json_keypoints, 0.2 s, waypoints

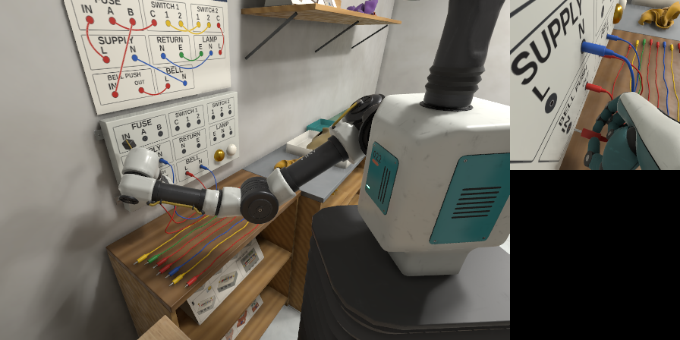R 626 -313 937, 52 -15 -84, -63 -73 -26, 1, tips 17 35 106, 18 56 109, 6 45 63, -10 42 56, -22 42 51. Base. Camera 320 383 1404, -4 -88 -47, -100 4 0
{"arm": {"points": [563.2, -294.8, 1037.1, 632.5, -305.6, 939.2, 619.3, -320.7, 933.8], "thumb": [17.2, 34.5, 105.8], "index": [18.4, 56.0, 108.6], "middle": [6.4, 44.6, 62.7], "ring": [-10.0, 42.2, 56.1], "little": [-21.9, 42.3, 51.0]}, "base": [0.0, 0.0, 0.000]}

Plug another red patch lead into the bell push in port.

{"arm": {"points": [564.5, -296.6, 1035.4, 633.4, -306.8, 937.1, 620.7, -321.3, 931.8], "thumb": [18.0, 39.1, 103.5], "index": [19.6, 49.0, 104.8], "middle": [6.5, 44.6, 62.6], "ring": [-10.5, 41.7, 56.8], "little": [-21.5, 42.3, 50.9]}, "base": [-0.1, 0.1, 0.000]}
